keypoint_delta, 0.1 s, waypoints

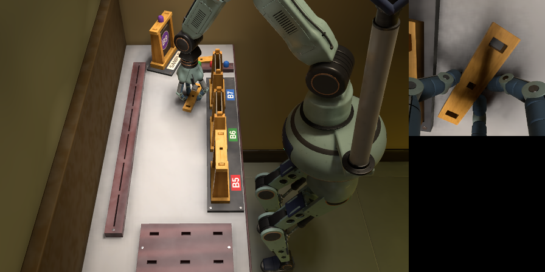R -57 1073 1141, 0 100 0, -95 0 30, 30, tips 0 -30 146, 15 13 143, -15 13 143. Base. Camera 1095, 0 75 66, 100 1 0

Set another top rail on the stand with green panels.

R500443500486500504515500495t500515495i494492496m506492496 B500500500
